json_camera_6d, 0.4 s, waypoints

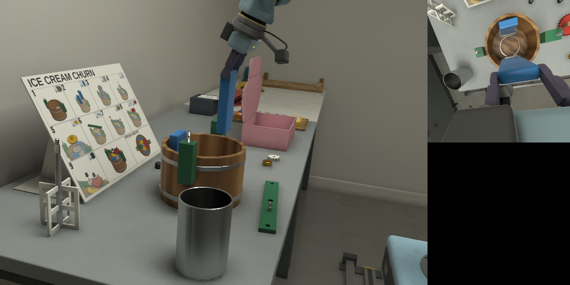R 27 -147 861, -43 83 36, 30 -25 92, 59. Base. Camera 407, 7 -96 -28
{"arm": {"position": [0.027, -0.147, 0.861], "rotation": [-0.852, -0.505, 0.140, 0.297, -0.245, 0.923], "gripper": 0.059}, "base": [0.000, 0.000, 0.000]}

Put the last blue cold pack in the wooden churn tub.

{"arm": {"position": [0.045, -0.118, 0.876], "rotation": [-0.858, -0.496, 0.133, 0.290, -0.254, 0.923], "gripper": 0.049}, "base": [0.000, 0.000, 0.000]}
